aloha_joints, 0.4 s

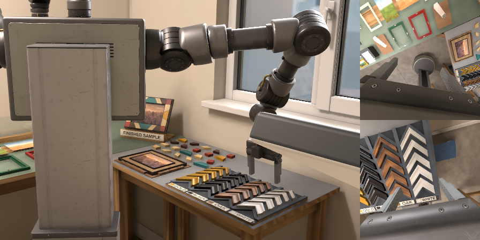R joints 44 107 -102 127 -30 -26 -30, 150 -573 115, 7 -10 -99, -80 -60 0, 95. L joints 134 15 -133 76 -74 48 142, 587 236 498, 0 0 -100, 0 -100 0, 110. Torso joints 855. Base. Camera -1146 -184 619, 97 -8 -23, -8 -100 2
[2.345, 0.254, -2.316, 1.328, -1.295, 0.836, 2.474, 1.00, 0.766, 1.865, -1.785, 2.221, -0.532, -0.448, -0.525, 0.86, 0.855, 0.000, 0.000, 0.000]

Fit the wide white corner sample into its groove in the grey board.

[2.345, 0.254, -2.316, 1.329, -1.295, 0.837, 2.474, 1.00, 0.766, 1.868, -1.769, 2.221, -0.555, -0.434, -0.516, 0.86, 0.855, 0.000, 0.000, -0.001]
